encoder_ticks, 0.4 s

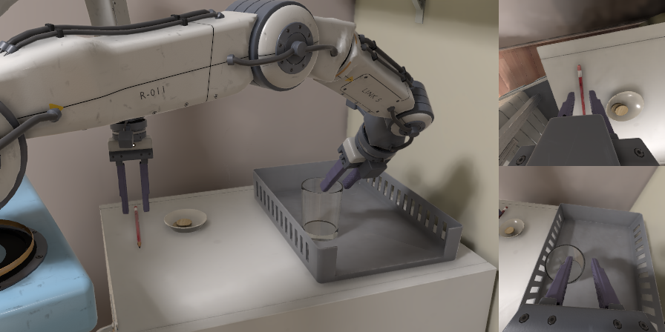R joints -7 76 45 49 59 82, 892 52 101, 8 66 -74, 98 -17 -4, 36. L joints 23 46 124 18 15 31, 592 299 32, -3 -10 -99, 95 -31 0, 28. Torso joints 662. Camera 281 -634 481, 49 80 -36, 85 -52 0
1965,2909,2557,2610,2715,2977,36,2315,2573,3455,2254,2217,2397,28,662

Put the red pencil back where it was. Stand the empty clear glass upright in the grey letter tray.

2012,2791,2655,2592,2760,2963,36,2315,2447,3476,2177,2319,2479,28,662
